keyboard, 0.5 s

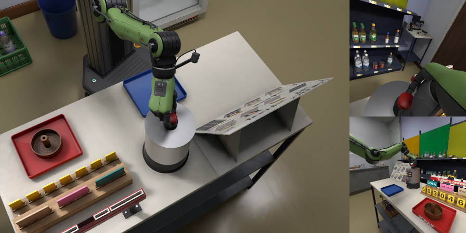R 75 947 504, 25 96 -8, -29 -1 -96, 18, tips 16 25 124, 16 71 126, 6 44 63, -10 43 55. Base. Camera 2058, 8 88 47, 100 -9 0

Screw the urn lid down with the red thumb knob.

> k7 q48 j35 z5 thumb 1 -3 0 index 0 2 0 middle 0 -1 6 ring 0 -1 5
